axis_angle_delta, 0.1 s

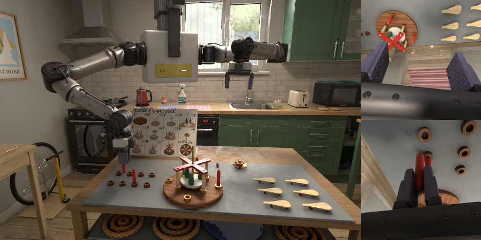R 366 -312 998, 0 0 -100, -91 41 0, 13. L 405 203 1287, 5 -10 -99, 70 71 -3, 90. Base. Camera 1216 -350 1360, -92 31 -23, 33 95 -1

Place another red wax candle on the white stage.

right position: 2.9 4.0 3.0; rotation: 0.00 0.00 1.00 3.0; gripper: 0.7
left position: 0.0 0.0 0.0
